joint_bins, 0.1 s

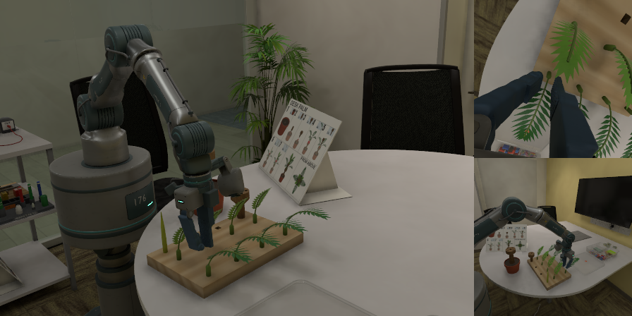R joints 30 50 75 1 52 -20, 622 -334 112, 4 -1 -100, 18 98 0, 20. Torso joints 145. Base. Camera 1189 -1202 652, -45 84 -31, 89 46 -5

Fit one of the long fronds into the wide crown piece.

128 128 129 127 126 129 55 128 128 128 128
